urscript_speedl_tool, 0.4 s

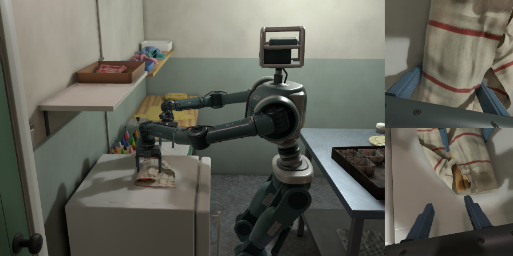R -131 692 1785, -2 84 -53, -100 0 2, 54. L -204 754 1625, 0 100 0, 100 0 -4, 90. Base. Camera 773, 0 32 95, 100 0 0

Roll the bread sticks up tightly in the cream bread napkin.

speedl(in_tool([0.000, 0.000, 0.000, 0.00, 0.00, 0.00]), a=5) # right
rq_move(130) # right
speedl(in_tool([0.000, 0.000, 0.000, 0.00, 0.00, 0.00]), a=5) # left
rq_move(53) # left
set_base([0.000, 0.000, 0.000])
